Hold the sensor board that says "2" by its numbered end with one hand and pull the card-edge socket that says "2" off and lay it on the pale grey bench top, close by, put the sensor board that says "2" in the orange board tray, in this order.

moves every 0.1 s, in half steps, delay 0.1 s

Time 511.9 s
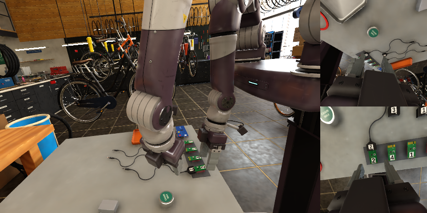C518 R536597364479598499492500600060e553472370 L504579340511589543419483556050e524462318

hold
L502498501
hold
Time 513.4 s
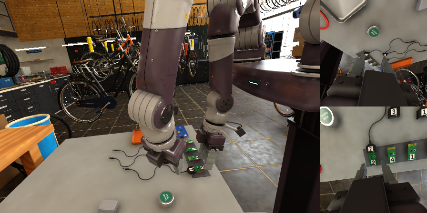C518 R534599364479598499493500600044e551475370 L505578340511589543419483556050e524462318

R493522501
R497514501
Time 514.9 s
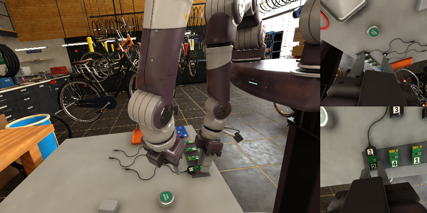C518 R533602364478598498493500600023e550477370 L505578340511589543419483556050e524462318

R501468503500498500500
R499474504500490504500
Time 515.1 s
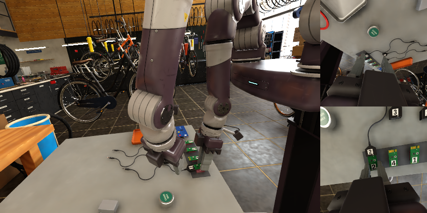C518 R533599364478598498493500600023e551474371 L505578340511589543419483556050e524462318

R494488509501482507500
R491494511503472510500
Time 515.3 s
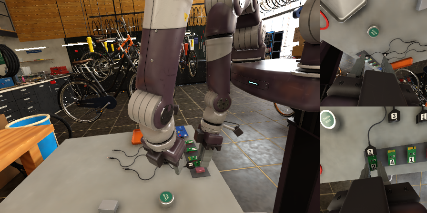C518 R532597364477597497488500599023e551473371 L505578340511589543419483556050e524462318

R488496513503466510500
R488496513502464512500
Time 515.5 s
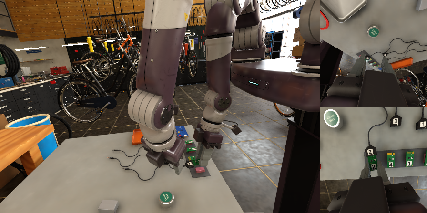C518 R531596365474596496477498597023e551473373 L505578340511589543419483556050e524462318

R488496513501464513500
R488496513501464513500
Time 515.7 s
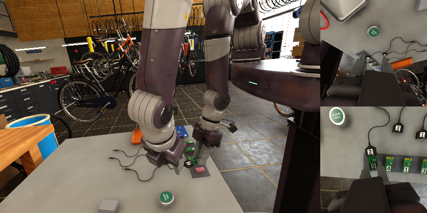C518 R529596366471595493464496593023e550473375 L505578340511589543419483556050e524462318

R487496512502464512500
R488496513502462512500 L505500509
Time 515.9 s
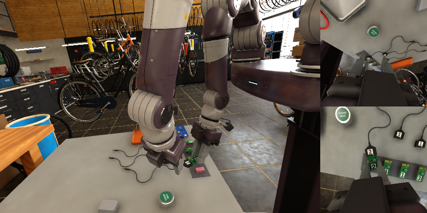C518 R528596367468594489452494588023e549473376 L505578340511589543419483556050e524462318

R488494513501462513500 L512506518
R488496514501464513500 L522514537
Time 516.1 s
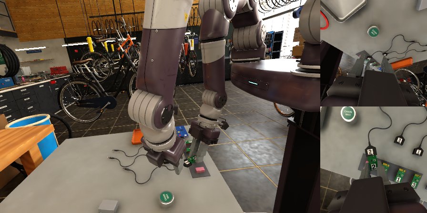C518 R526596368466593485441491580023e547474379 L505579341511589543419483556050e524462320

R488496513502464512500 L529520551
R488496513502468512500 L536526562
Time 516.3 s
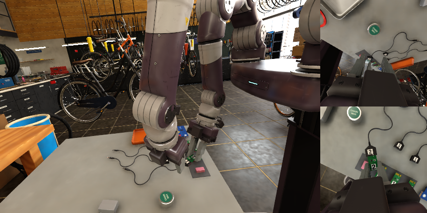C518 R525595370464591481431488571023e545474381 L508581345511589543419483556050e524464323

R491496511503472510500 L537526562502500501500
R495496507501482507500 L531520551
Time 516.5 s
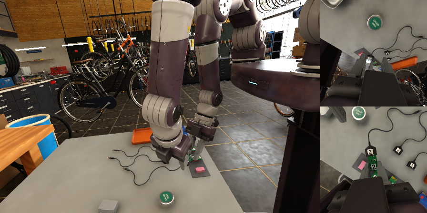C518 R524595371463590477424484563023e544475384 L511584352511590543419483556050e525466328

R499498504500490504500 L522514537
L513506520
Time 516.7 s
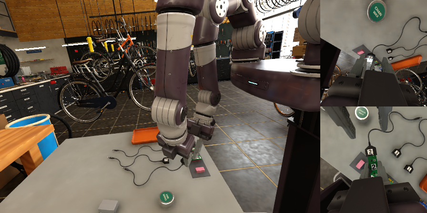C518 R523595371462589475421482558023e543475384 L514586357511589543419483556050e525467331

hold
hold
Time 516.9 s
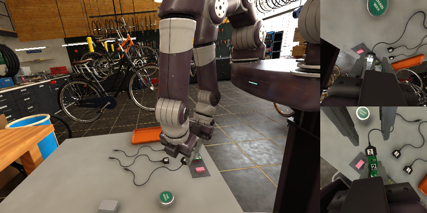C518 R523595372462589475420482557023e543475385 L515587358511589543419483556050e526467332

L502498501
hold
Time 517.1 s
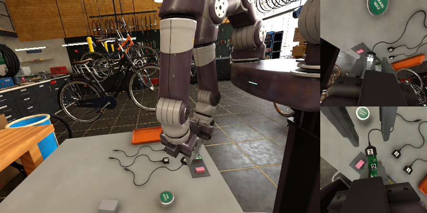C518 R523595371462589475420482557023e543475385 L515587358511589544419483556050e526467331

hold
L505500504
L509504506
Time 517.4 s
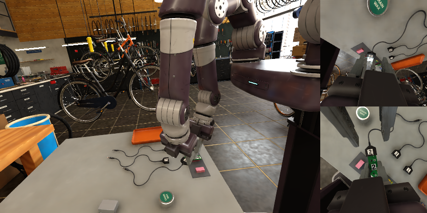C518 R523595372462589475420482557023e543475384 L515587358511589544419483556050e526468332

L513510510499500502500
L517518516499498504500
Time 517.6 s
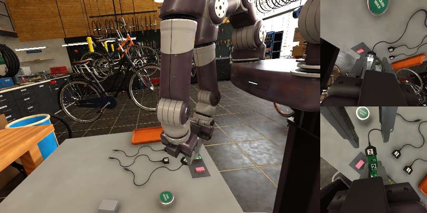C518 R523595372462589475420482557023e543475384 L516587359511589544419483556050e526468332

L517522517
L515526517
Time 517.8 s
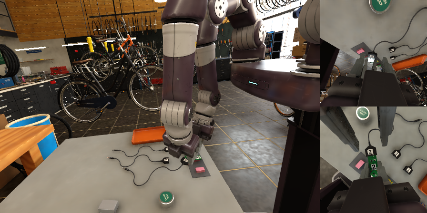C518 R523595371462589475420482557023e543475384 L518590361509590543419482555050e527470334

L509526516
L506524513
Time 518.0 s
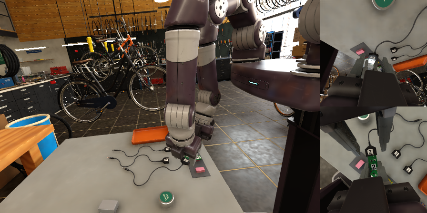C518 R523595372462589475420482557023e543475384 L519593362509590543419482555050e527473336

L503516508
L502508505
